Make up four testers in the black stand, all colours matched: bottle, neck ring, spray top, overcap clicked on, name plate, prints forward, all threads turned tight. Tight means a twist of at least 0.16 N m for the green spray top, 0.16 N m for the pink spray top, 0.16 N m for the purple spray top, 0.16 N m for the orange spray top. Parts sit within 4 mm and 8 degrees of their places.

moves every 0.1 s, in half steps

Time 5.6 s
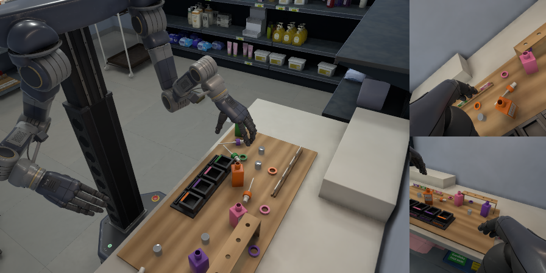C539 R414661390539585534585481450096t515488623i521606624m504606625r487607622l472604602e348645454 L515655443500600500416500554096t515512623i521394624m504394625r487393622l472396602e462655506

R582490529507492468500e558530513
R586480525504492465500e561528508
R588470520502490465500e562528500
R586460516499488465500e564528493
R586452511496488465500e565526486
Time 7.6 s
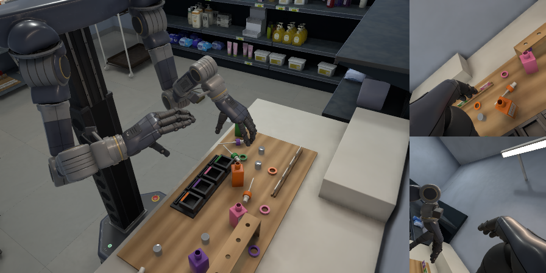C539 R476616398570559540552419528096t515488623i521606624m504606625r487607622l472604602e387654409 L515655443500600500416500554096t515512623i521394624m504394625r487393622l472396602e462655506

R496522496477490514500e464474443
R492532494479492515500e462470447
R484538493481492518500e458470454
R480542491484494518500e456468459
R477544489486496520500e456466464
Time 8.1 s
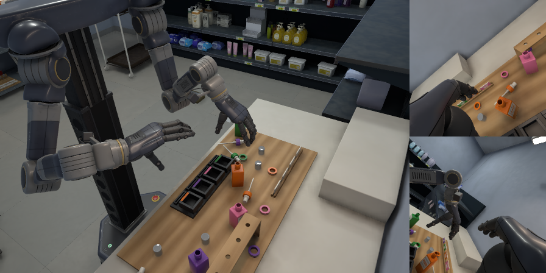C539 R474625396558575531559435548096t515488623i521606624m504606625r487607622l472604602e376647395 L515655443500600500416500554096t515512623i521394624m504394625r487393622l472396602e462655506

R473546487489496520500e456468470
R470546487491496520500e458468474
R469546488491498520500e459470478
R468544490493498518500e463470483
R468538490494498517500e466472486
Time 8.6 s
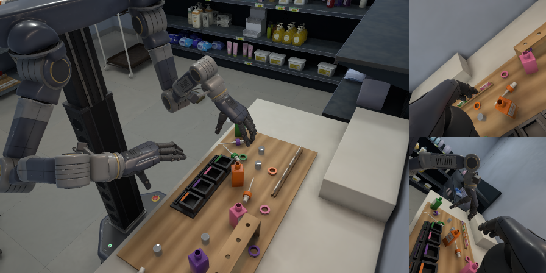C539 R465640391540588524569453556096t515488623i521606624m504606625r487607622l472604602e364638389 L515655443500600500416500554096t515512623i521394624m504394625r487393622l472396602e462655506

R468534490496500516500e469474488
R470532493497500514500e473478493
R475526494497500511500e479482493
R477520497499500510500e483484494
R482516498499500507500e487488496
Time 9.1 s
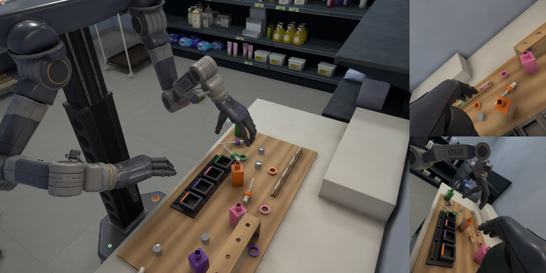C539 R457649388529593522574463557096t515488623i521606624m504606625r487607622l472604602e357633387 L515655443500600500416500554096t515512623i521394624m504394625r487393622l472396602e462655506

R489510500499500504500
R494504500
R497500503499500501500
hold
R500498503
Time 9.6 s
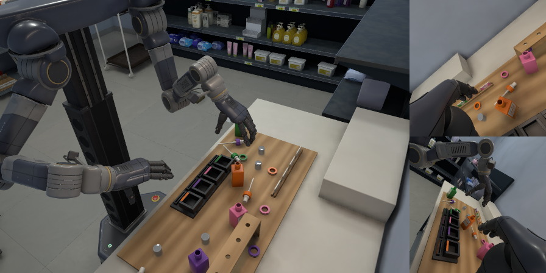C539 R455650387527594521574466557096t515488623i521606624m504606625r487607622l472604602e356632387 L515655443500600500416500554096t515512623i521394624m504394625r487393622l472396602e462655506

hold
hold
hold
R500498506
hold
R499498504
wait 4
Li501500500r500513502l500503502
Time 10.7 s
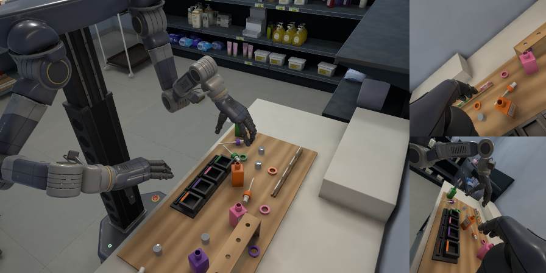C539 R455650387527594521574466557096t515488623i521606624m504606625r487607622l472604602e356632387 L515655443500600500416500554096t515512623i521394624m504394625r487393622l472396602e462655506

Li502500500m501500500r501546492l502524507
Li502500500m502500500r502561468l506556494
Lr502549450l507561465
Lr502521458l504537454
Ll501509465
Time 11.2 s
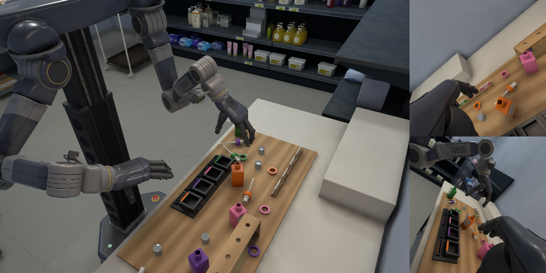C539 R455650387527594521574466557096t515488623i521606624m504606625r487607622l472604602e356632387 L515655443500600500416500554096t515512623i523394624m506394625r490460576l479463575e462655506

Ll500500488
Lt500499501i501503501m500502500r500499495l501499495
R497494486 L500504497500512500500t500490501i500513501m500510500
R493488459 L503510492500528500500t500489501i500515501m500512500
R491482433e510470468 L506518483500546500500t500485501i500511500m500512500
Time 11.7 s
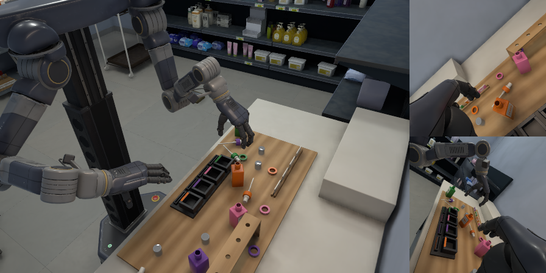C539 R454649383527594521574466557096t515488623i521606624m504606625r487607622l472604602e356631385 L515656441500600501422499562084t515504624i523407626m506402625r490460567l479461560e463655506

R488478414e514460458 L507522476500560500500t500487500i500510500m500512500
R487478404e520460458 L507524473497566500500t500487500i500509500m500512500
R487478407e524462459 L507526473497568500500t500495500i500504500m500505500
R491480425 L509524475499566499500t500496500i500503500m500505500
R493484448 L507524476500564500500t500496500m500502500r500500499
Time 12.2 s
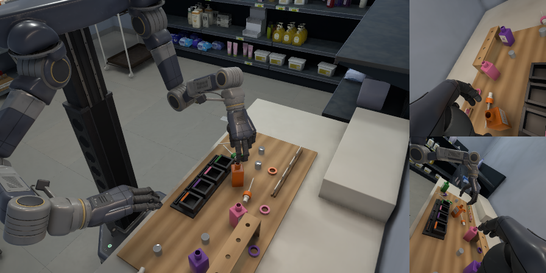C539 R452643357528594521574465557096t515488623i521606624m504606625r487607622l472604602e362621375 L518664433500600501478499597057t515489624i523417626m506417625r490460567l479461560e469653506

R495490472 L504526484499548501500t499500500i500501500m500501500
L503526494497526500500t500496500i500502500m500502500
L500518500t500501500i500501500m500501500
L497506503500502500500
Lt500501500
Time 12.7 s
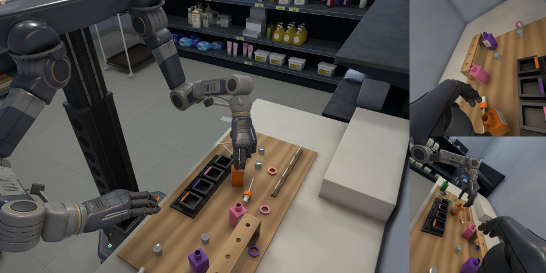C539 R451642354527594521574465557096t515488623i521606624m504606625r487607622l472604602e363619373 L519669431500600500496500600054t515488624i523419626m506418625r490460566l479461560e472652505

hold
hold
L500500503
hold
L500498506
L500498506
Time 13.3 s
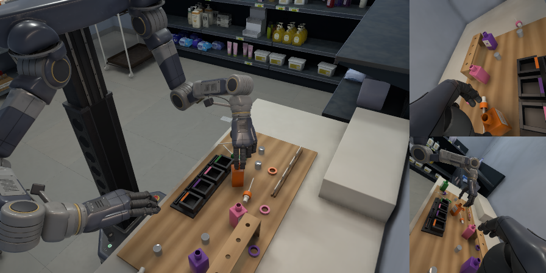C539 R451643354527594521574466557096t515488623i521606624m504606625r487607622l472604602e363619373 L519669431500600500496500600054t515488624i523419626m506418625r490460566l479461560e472652505

hold
hold
L499526501
L499550501
L497556503
L499548504t500496500i500504500m500504500
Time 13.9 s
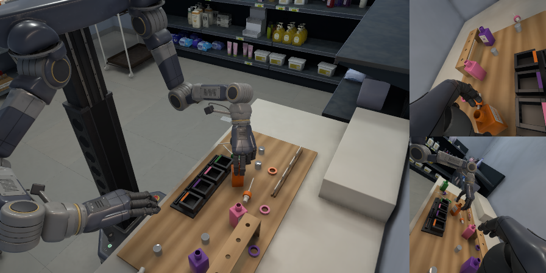C539 R451643354527594521574466557096t515488623i521606624m504606625r487607622l472604602e363619373 L519676431500600500496500600054t515488624i523419626m506418625r490460566l479461560e469653507

L500528503t500495500i500505500m500505500
L500508503t500495500i500505500m500505500
Lt500496500i500506500m500505500
Lt500496500i500506500m500505500
Lt500496500i500506500m501505500
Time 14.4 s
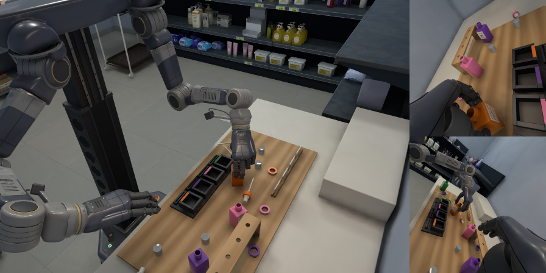C539 R451643354527594521574466557096t515488623i521606624m504606625r487607622l472604602e363619373 L519681431500600500496500600039t515481624i523427626m506426625r490460566l479461560e468654507

Lt500496500i500506500m501505500
Lt500501500i500501500m500505500
Lt500494499i500504499m500502499l500500499
Lt501486497i499506498m499504498r500500497l500500498
L499496501t502480496i499509498m500506498l501500497
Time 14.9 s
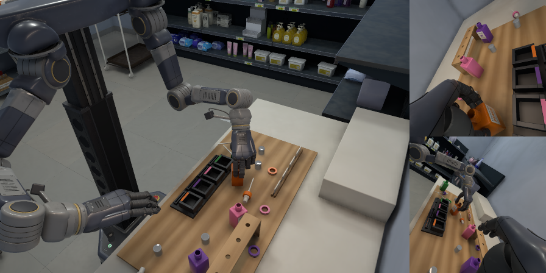C539 R451643354527594521574466557096t515488623i521606624m504606625r487607622l472604602e363619373 L519681431500600500496500600036t515481624i524430626m506429625r490460565l479461559e468654507

L499472501m500507498r500500497
L496446501i499510497m500508497r500500497l501499497
L483442494499506499500r500500497
L463452483500516500500r500500497l500500498
L434470464500528500500i499510498r500500497l500500498
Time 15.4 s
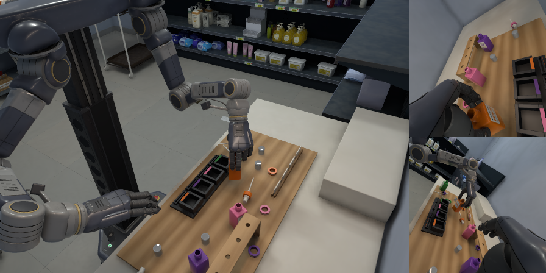C539 R451643354527594521574466557096t515488623i521606624m504606625r487607622l472604602e363619373 L515670429500600500501500600035t515480624i524430625m506430625r490460561l479460555e471652505

L411490450500540500500
L401498446500544500500t501482496r500499497l500499498
L400498447500544500500
L403498447499542501500
L411500450499538501500r500499499l500499499
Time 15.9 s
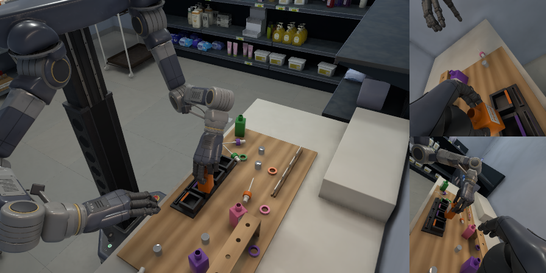C539 R451643354527594521574466557096t515488623i521606624m504606625r487607622l472604602e363619373 L489668413500600500540500592035t515480624i524430625m506430625r490459557l479459552e471649497

L435506466500528500500
L463512483500518500500
L483508494499508501500m499508498r499499499
hold
hold
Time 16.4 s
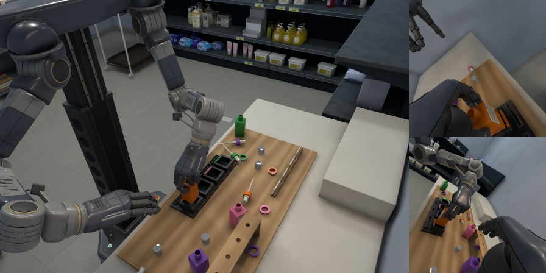C539 R452643354527594521574466557096t515488623i521606624m504606625r487607622l472604602e363619373 L479671407500600500554500584035t515480624i524430625m506429625r490458556l478458551e471648493

hold
L499510501497498500500
L497522500496498501500
L499526501
L500526503
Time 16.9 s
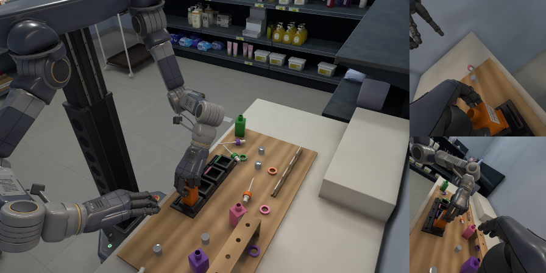C539 R451643354527594521574466557096t515488623i521606624m504606625r487607622l472604602e363619373 L479674406500600498553502585035t515480624i524430625m506430625r490458556l478458551e469649495

L500526503
L499522501
L497512503
hold
hold
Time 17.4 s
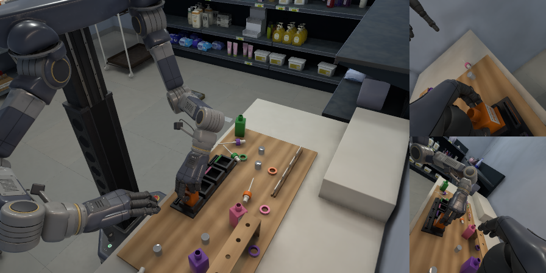C539 R451643354527594521574466557096t515488623i521606624m504606625r487607622l472604602e363619373 L479679406500600498553502585035t515480624i524430625m506430625r490458556l478458551e469650496

L500502503t501491499i500505499m500504499
Lt500501500i500501500m500501500
Lt500502500i500498500m500499500
Lt500502500i500497500m500497500
Lt500503500i500496500m500496500
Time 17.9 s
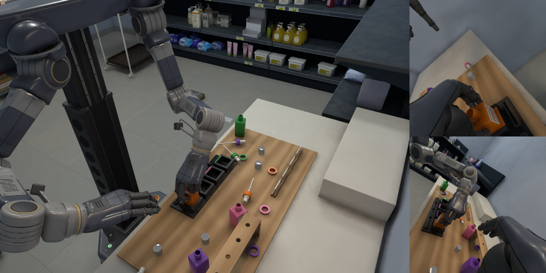C539 R451643354527594521574466557096t515488623i521606624m504606625r487607622l472604602e363619373 L479679406500600498553502585039t515482624i524428626m506428625r490458556l478458551e469650496

Lt500505500i500493500m500493500r500501502l500501502
Lt500503500r501503503l500501504
Lt500501500r500501506l500501503
Lr500501504l501501505
Lr500500503
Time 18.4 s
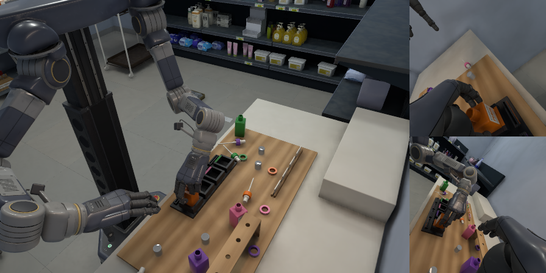C539 R451643354527594521574466557096t515488623i521606624m504606625r487607622l472604602e363619373 L479680406500600498553502585049t515486624i524421626m506421625r490460561l478460555e469650496

L500482503r500500502l501501504
L499454504r500500502l500500502
L507436518500498500500r500500502
L522438543500496500500r500500502l500500501
L533452565500494500500t500502500i500498500m500498500r500500502
